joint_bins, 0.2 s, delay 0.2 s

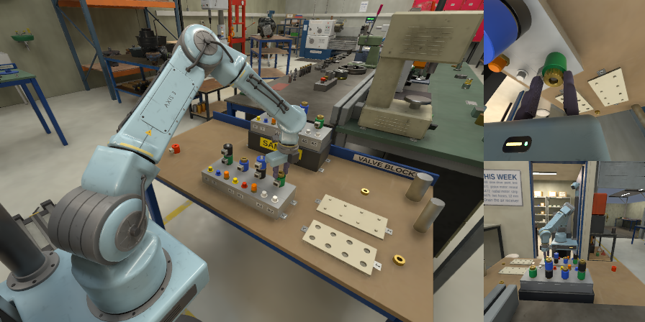R joints -19 53 -44 98 32 57 49, 592 -87 114, 0 0 -100, 93 -37 0, 35. Torso joints 515. Base. Camera -3 -343 572, 67 50 -55, 60 -80 0

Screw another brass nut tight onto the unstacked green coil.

139 120 151 130 109 116 66 124 128 128 128 128
